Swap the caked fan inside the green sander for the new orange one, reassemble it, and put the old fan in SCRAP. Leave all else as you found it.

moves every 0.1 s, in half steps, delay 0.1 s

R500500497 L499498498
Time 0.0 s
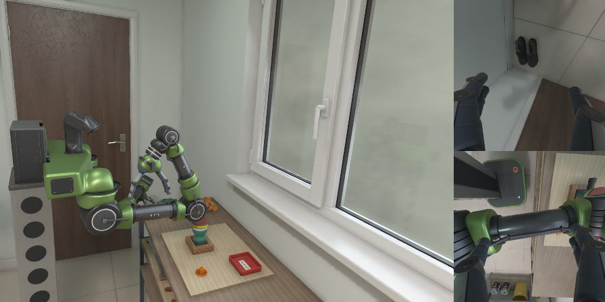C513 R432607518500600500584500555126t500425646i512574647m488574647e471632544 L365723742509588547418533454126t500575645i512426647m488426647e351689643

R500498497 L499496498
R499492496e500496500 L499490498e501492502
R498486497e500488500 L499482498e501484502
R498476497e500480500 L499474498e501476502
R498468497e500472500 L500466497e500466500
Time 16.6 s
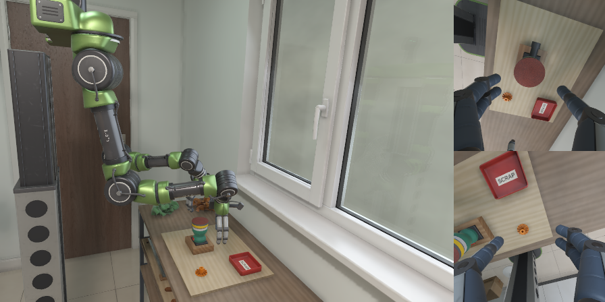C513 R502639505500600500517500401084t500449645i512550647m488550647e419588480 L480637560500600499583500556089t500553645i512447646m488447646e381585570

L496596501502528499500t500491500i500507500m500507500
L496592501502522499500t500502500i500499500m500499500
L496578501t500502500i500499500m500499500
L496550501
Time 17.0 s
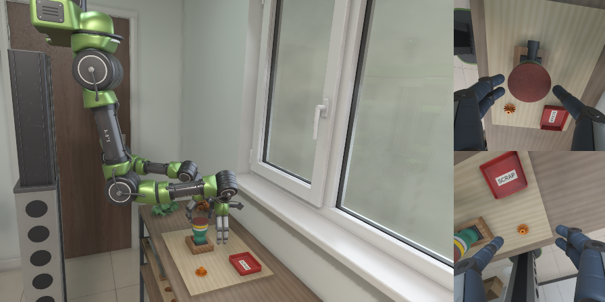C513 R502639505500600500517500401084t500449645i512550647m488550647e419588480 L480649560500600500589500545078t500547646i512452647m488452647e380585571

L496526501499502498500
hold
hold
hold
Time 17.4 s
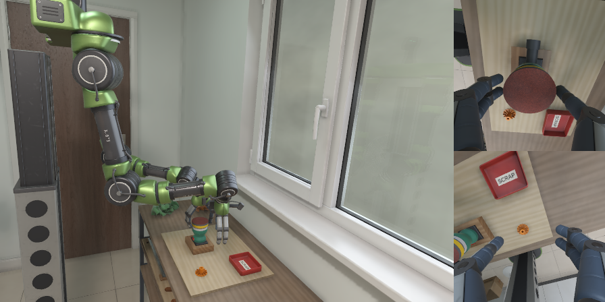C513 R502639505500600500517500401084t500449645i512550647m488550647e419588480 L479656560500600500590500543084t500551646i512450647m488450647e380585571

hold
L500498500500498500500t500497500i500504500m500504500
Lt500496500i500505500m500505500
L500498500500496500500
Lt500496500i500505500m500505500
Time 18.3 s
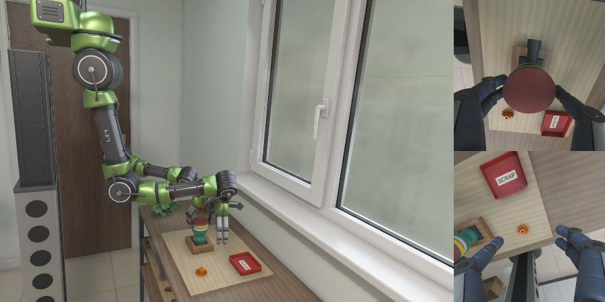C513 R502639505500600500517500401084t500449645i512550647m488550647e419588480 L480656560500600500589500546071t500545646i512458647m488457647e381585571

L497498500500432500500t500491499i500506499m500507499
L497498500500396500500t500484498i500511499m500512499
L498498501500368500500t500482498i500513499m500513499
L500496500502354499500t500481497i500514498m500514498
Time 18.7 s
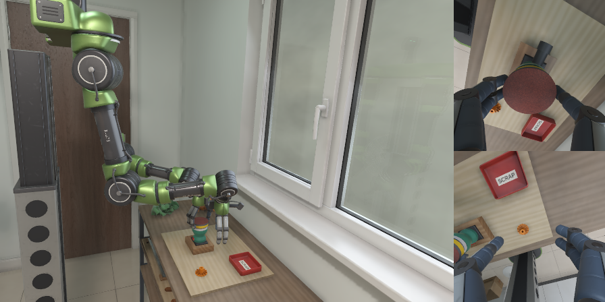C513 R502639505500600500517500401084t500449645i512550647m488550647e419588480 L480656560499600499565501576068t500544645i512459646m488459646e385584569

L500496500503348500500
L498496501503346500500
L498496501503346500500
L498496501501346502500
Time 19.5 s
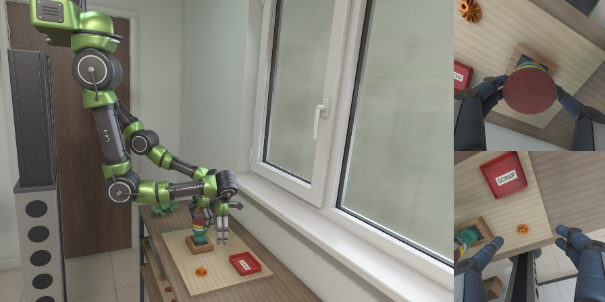C513 R502639505500600500517500401084t500449645i512550647m488550647e419588480 L480656559501600500420501560067t500544645i512460646m488460646e414566564

L497496502500346503500
L497496502498346501500
L495496504498346501500
L494496502497346500500
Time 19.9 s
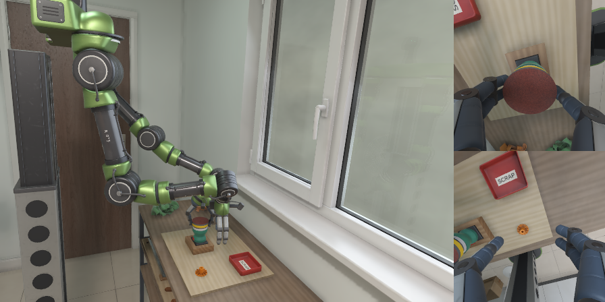C513 R502639505500600500517500401084t500449645i512550647m488550647e419588480 L480656560501600502402501481067t500544645i512460646m488460646e420562569

L496496501497346500500
L496496501496344498500
L496496501496344498500
L496496501496344498500
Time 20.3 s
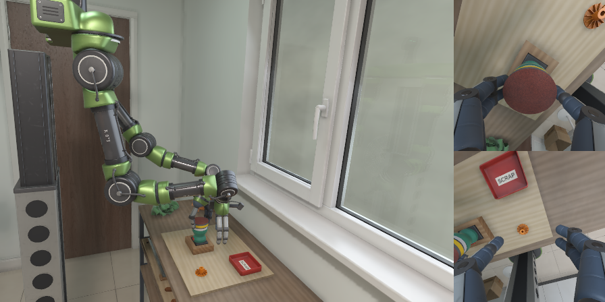C513 R502639505500600500517500401084t500449645i512550647m488550647e419588480 L480656560500600502447502415067t500544645i512460646m488460646e409571575

L496496501496344498500
L496496501498346497500
L496496501498346497500
L496496501498354497500
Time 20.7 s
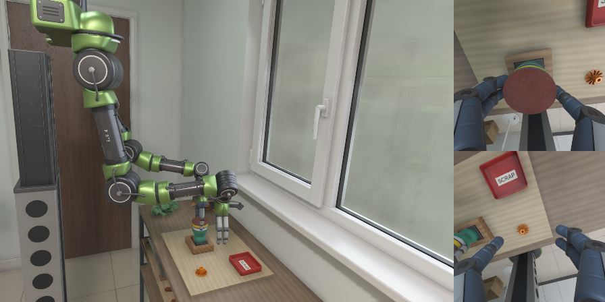C513 R502639505500600500517500401084t500449645i512550647m488550647e419588480 L480656560499600501518502402067t500544645i512460646m488460646e393581577

L497494500498392497500
L497494500499436496500
L499496498499472496500
hold
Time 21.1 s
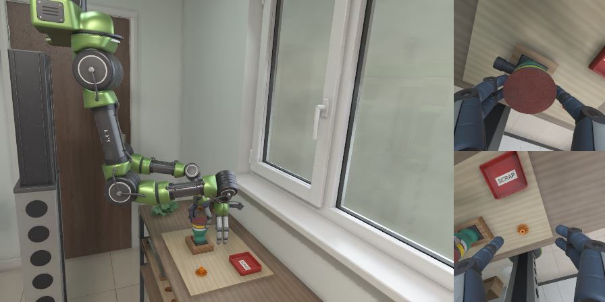C513 R502639505500600500517500401084t500449645i512550647m488550647e419588480 L480656560499600500573501432067t500544645i512460646m488460646e382585576

hold
hold
L497494500t500486499i500510499m500510499
L496492498500502500500t500495500i500503500m500503500
L494492499500504500500t500501500i500499500m500499500
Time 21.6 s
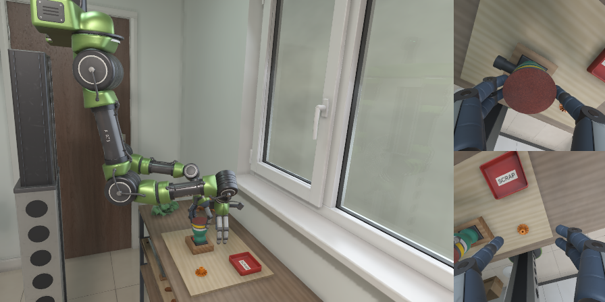C513 R502639505500600500517500401084t500449645i512550647m488550647e419588480 L480656560500600500576500435067t500544645i512460646m488459646e381585575

L497494500500508500500t500502500i500498500m500498500
L497494500499516498500t500503500i500497500m500497500
L497496500500530500500t500504500i500497500m500496500
L497498502500566500500t500505500i500494500m500494500
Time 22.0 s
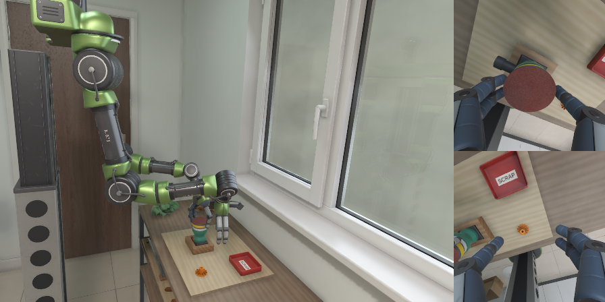C513 R502639505500600500517500401084t500449645i512550647m488550647e419588480 L480655559500600500572500431073t500547645i512456646m488456646e381585576

L497500502500604500500t500503500i500495500m500496500
L498500501500632500500t500501500i500497500
L500498500497646500500
L502496499497650500500t500499500
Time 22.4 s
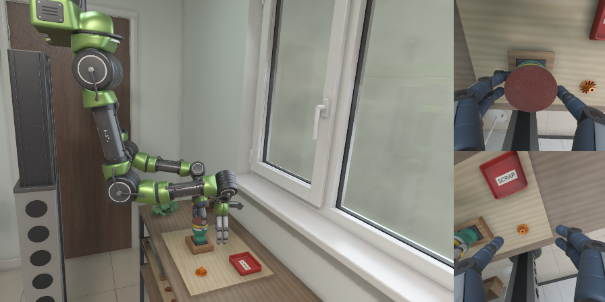C513 R502639505500600500517500401084t500449645i512550647m488550647e419588480 L479656560499600501536502407081t500550645i512452646m488452646e388583576

L499496498497652500500
L498496497498652501500
L496494498497654502500
L496494498498654504500
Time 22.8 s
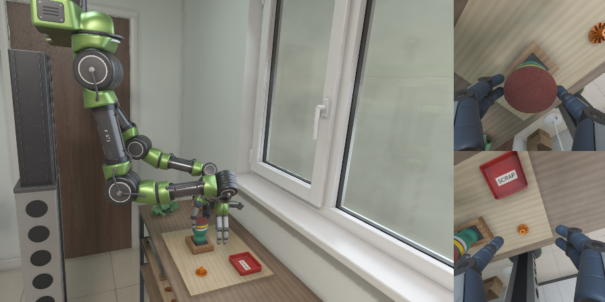C513 R502639505500600500517500401084t500449645i512550647m488550647e419588480 L480656560501600501447502415081t500550645i512452646m488452646e404575576

L496494498498652504500
L495496496500652503500
L493496498500652503500
L493496498500654503500
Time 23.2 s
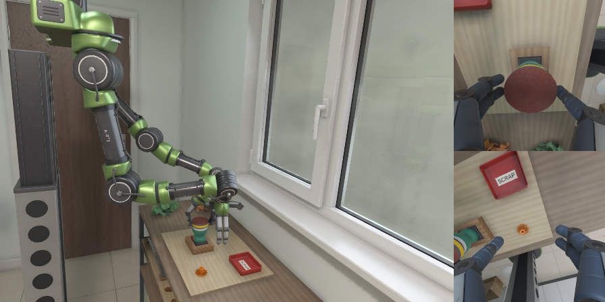C513 R502639505500600500517500401084t500449645i512550647m488550647e419588480 L480656560501600500404501472080t500549645i512452646m488452646e417564571

L494496499501654502500
L494496499501654502500
L494496502501652502500
L494496502501652502500
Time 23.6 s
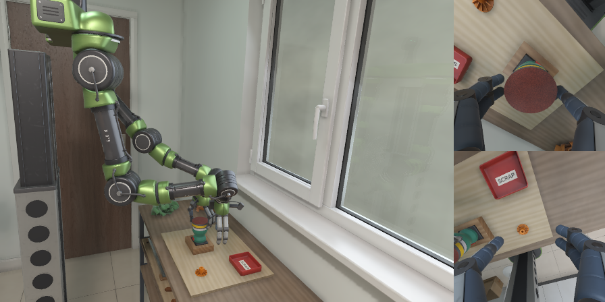C513 R502639505500600500517500401084t500449645i512550647m488550647e419588480 L480656559501600499421501561080t500549645i512452646m488452646e417564565

L494496502503652500500
L494496502502654499500
L492498503502654499500
L494498505502654499500
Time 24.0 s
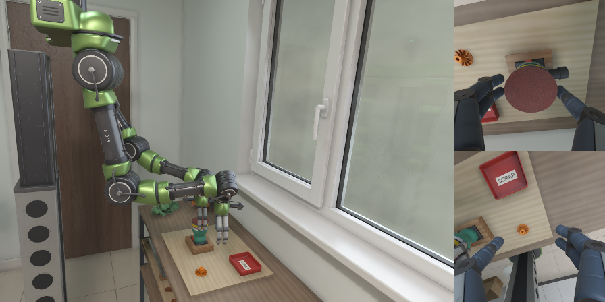C513 R502639505500600500517500401084t500449645i512550647m488550647e419588480 L480655559500600498491502600080t500549645i512452646m488452646e403574564

L495498504503654498500
L495496504503652498500
L497496502502644496500
L498496504502606496500
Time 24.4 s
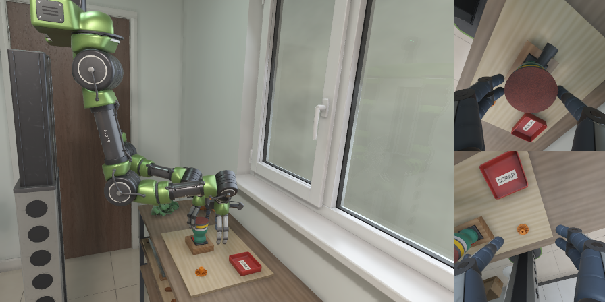C513 R502639505500600500517500401084t500449645i512550647m488550647e419588480 L479655559499600499568502574080t500549645i512452646m488452646e387583568

L500496503502562496500
L500498503
hold
hold
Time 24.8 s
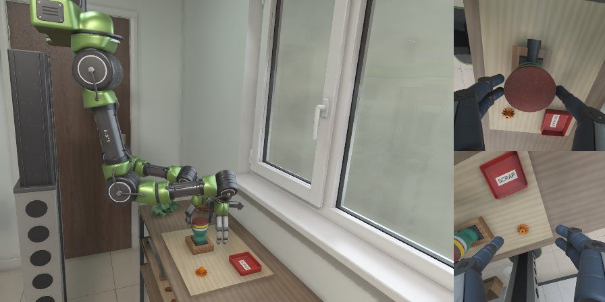C513 R502639505500600500517500401084t500449645i512550647m488550647e419588480 L480655560500600500589500545080t500549645i512452646m488452646e381585571

hold
Lt500495500i500504500m500505500
L497502502500498500500t500494500i500505500
L497502502500496500500t500494500i500505500m500505500
Lt500499500i500505500m500505500
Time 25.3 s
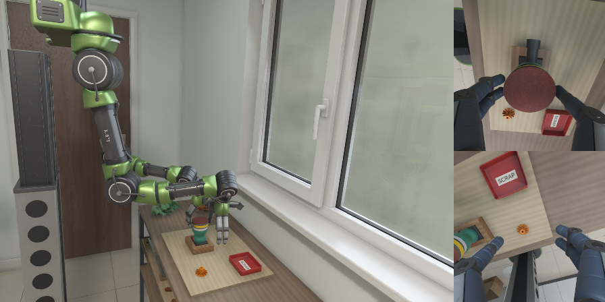C513 R502639505500600500517500401084t500449645i512550647m488550647e419588480 L480655560500600500590500544075t500546645i512454646m488455646e380585571

L497500500500494500500i500505500m500505500
L497500500500492500500i500505500m500501500
L498498501500484500500t500498500i500501500
L498498501500470500500t500491500i500504500m500505500
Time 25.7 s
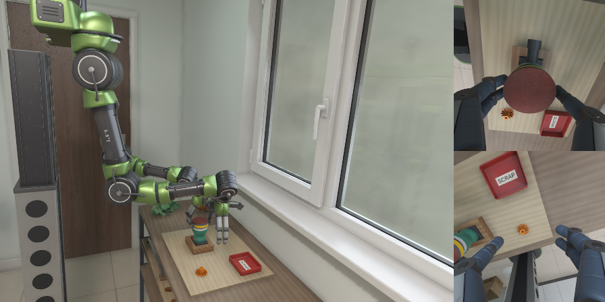C513 R502639505500600500517500401084t500449645i512550647m488550647e419588480 L480656560500600500588500547071t500546645i512458647m488458646e381585570

L498498501498434501500t500484499i500509499m500511499
L497498500500396500500t500481498i500513499m500514499
L497498500500368500500
L497498500502354499500t500482497i500514498m500515498
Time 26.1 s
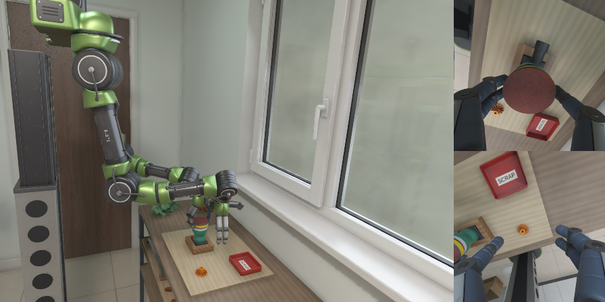C513 R502639505500600500517500401084t500449645i512550647m488550647e419588480 L480656560499600499571501570068t500543645i512459646m488459646e385584569

L498496501502350499500
L498496501503348500500
L498496501503346500500t500482498
L498496501501346502500
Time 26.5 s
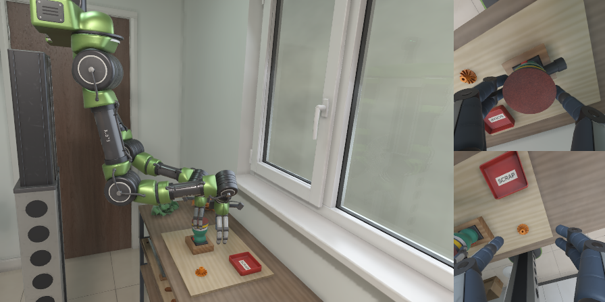C513 R502639505500600500517500401084t500449645i512550647m488550647e419588480 L480656560501600499500501600067t500543645i512460646m488459646e399577564

L498496501501346502500
L497496502500346503500
L498496504500346503500
L497496502500346503500
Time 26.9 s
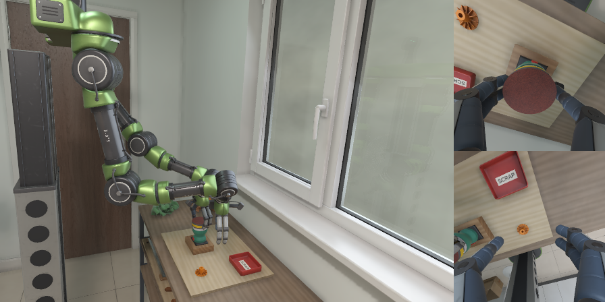C513 R502639505500600500517500401084t500449645i512550647m488550647e419588480 L480656559502600500433501574067t500544645i512460646m488459646e414567564

L497496502500346503500
L497496502498346501500
L497496502497346502500
L495496504496346501500
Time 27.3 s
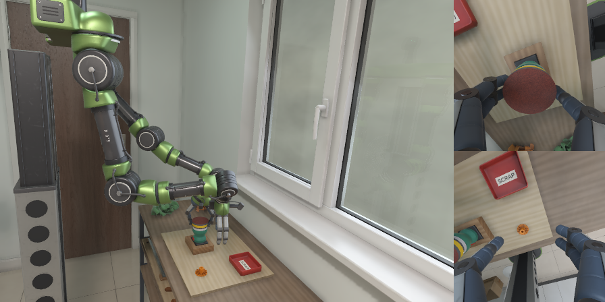C513 R502639505500600500517500401084t500449645i512550647m488550647e419588480 L480656559501600501400501491067t500544645i512460646m488459646e419563569

L495496504497346500500
L494496502497346500500
L496496501497346500500
L496496501496346498500
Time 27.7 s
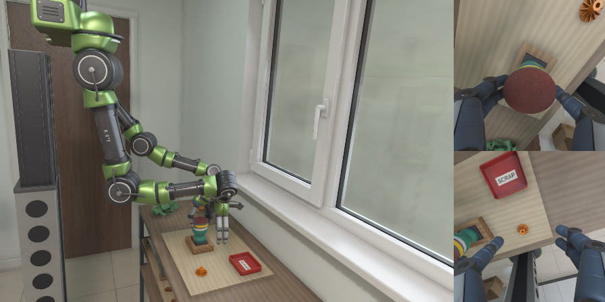C513 R502639505500600500517500401084t500449645i512550647m488550647e419588480 L480656560500600502439502421067t500544645i512460646m488459646e408572575

L496496501496346498500
L494496499498344497500
L494496499498344497500
L496496498498352497500
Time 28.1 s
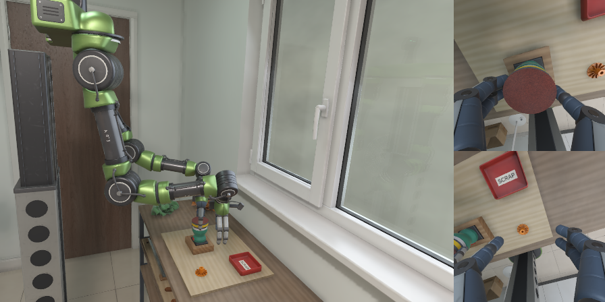C513 R502639505500600500517500401084t500449645i512550647m488550647e419588480 L480656560499600501518502402067t500544645i512460646m488459646e393581577

L497496500496392495500
hold
L500496500499474496500
L500496500
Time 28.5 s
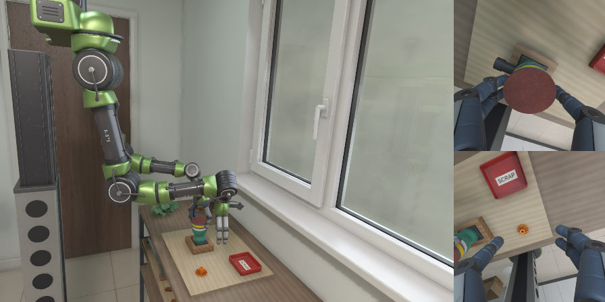C513 R502639505500600500517500401084t500449645i512550647m488550647e419588480 L479656560499600499573500432067t500544645i512460646m488459646e382585576

hold
L497496500
hold
Lt500486499i500510499m500510499
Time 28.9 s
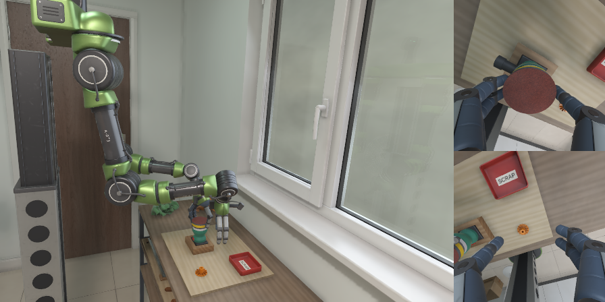C513 R502639505500600500517500401084t500449645i512550647m488550647e419588480 L480656560499600500576500435067t500544645i512460646m488459646e381585575

Lt500495500i500503500m500504500
L497494500500502500500t500501500i500499500m500499500
L497494500500504500500t500502500i500498500m500498500
L497496500500506500500t500503500i500497500m500497500
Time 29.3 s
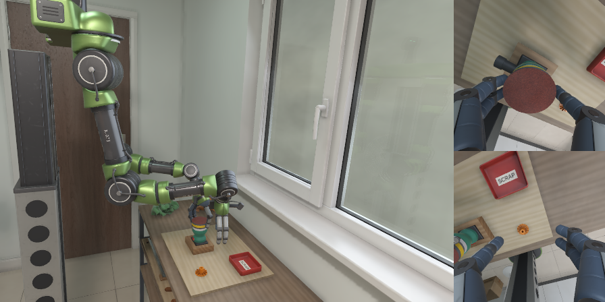C513 R502639505500600500517500401084t500449645i512550647m488550647e419588480 L480655560500600500576500435070t500545645i512458646m488458646e381585575

L497496500500514500500t500504500i500496500m500496500
L497498500500530500500t500505500i500494500m500495500
L498498501500566500500t500502500
L498500501500604500500i500497500
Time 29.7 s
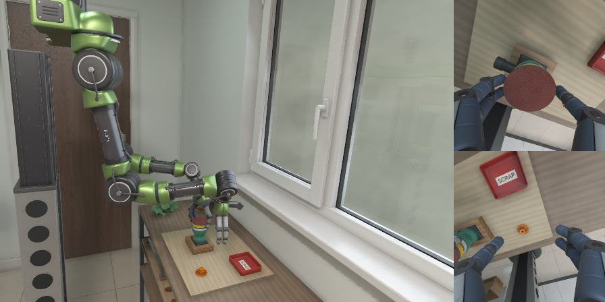C513 R502639505500600500517500401084t500449645i512550647m488550647e419588480 L479655560499600500569501427079t500550645i512454647m488454646e382585576

L498498501499632498500
L500498500497646500500
L500496500497652500500
L499496498497652500500
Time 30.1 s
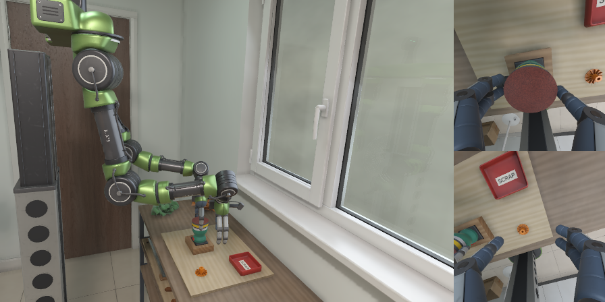C513 R502639505500600500517500401084t500449645i512550647m488550647e419588480 L480655560500600501507501400081t500550645i512452646m488452646e392581577

L498496497498654501500
L498496497497652502500
L496494498498652504500
L496494498498652504500
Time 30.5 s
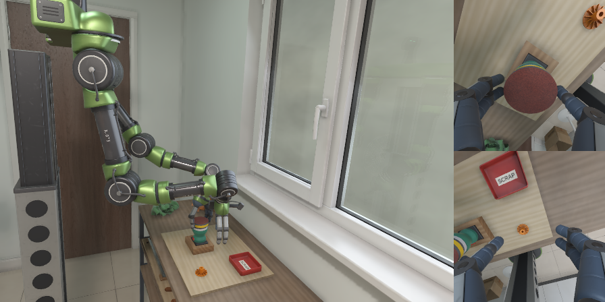C513 R502639505500600500517500401084t500449645i512550647m488550647e419588480 L480656560501600501431502428081t500550645i512452646m488452646e408572575

L493494498500654503500
L493496498500654503500
L493496498500654503500
L494496499501652502500
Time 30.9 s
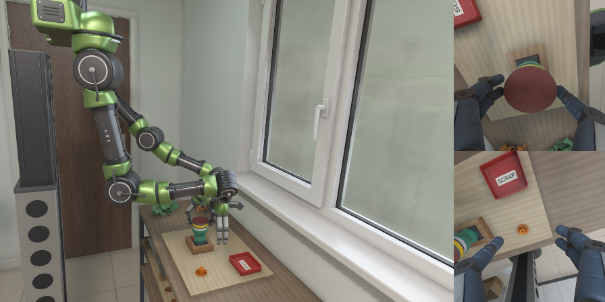C513 R502639505500600500517500401084t500449645i512550647m488550647e419588480 L480655560501600500400501503081t500550645i512452646m488452646e419563570

L494496499501652502500
L494496502501652502500
L494496502501654502500
L494496502503654500500
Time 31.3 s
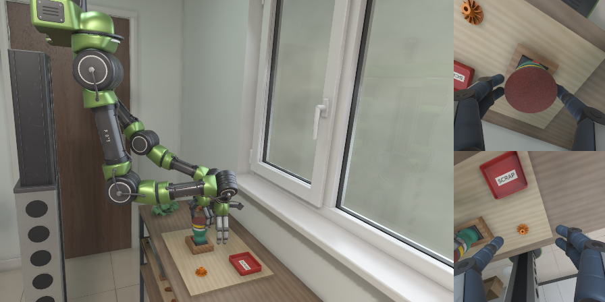C513 R502639505500600500517500401084t500449645i512550647m488550647e419588480 L480655559501600499434501575081t500550645i512452646m488452646e414566564

L494498502503654500500
L492498503502652499500
L495498504502652499500
L495496504502652499500
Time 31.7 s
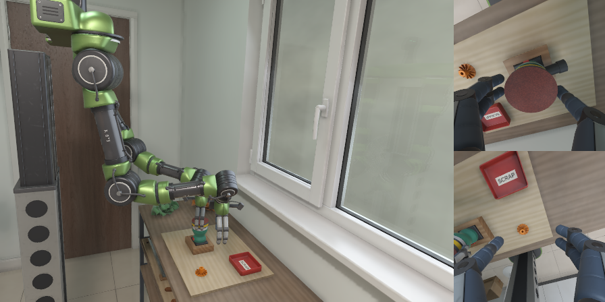C513 R502639505500600500517500401084t500449645i512550647m488550647e419588480 L480655559500600499501501600081t500550645i512452646m488452646e399577564

L495496504503654498500
L495496504502646496500
L498496504502606496500
L500496503502562496500
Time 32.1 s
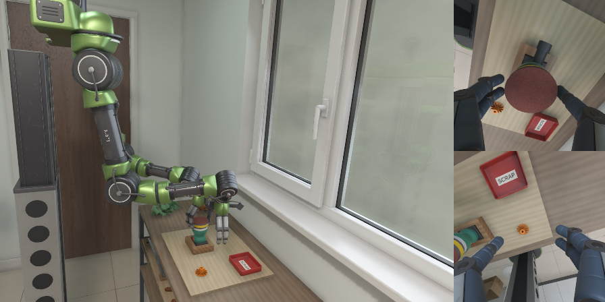C513 R502639505500600500517500401084t500449645i512550647m488550647e419588480 L479655559499600499580502560081t500550645i512452646m488452646e384584569

L500498503
hold
hold
hold
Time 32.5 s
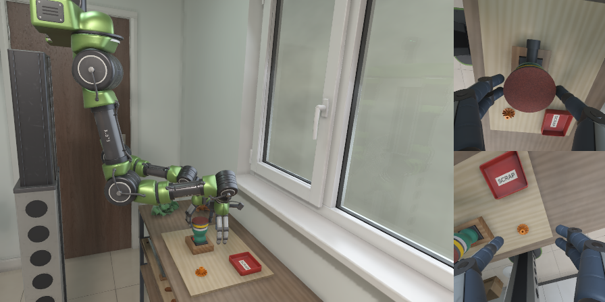C513 R502639505500600500517500401084t500449645i512550647m488550647e419588480 L480655560500600501590500545081t500550645i512452646m488452646e380585571

Lt500495500i500504500m500505500
L497502500499498498500t500494500i500505500
L498502501499496498500t500494500i500505500m500505500
Lt500494500i500505500m500505500
L497500502500494500500t500500501i500505500m500505500
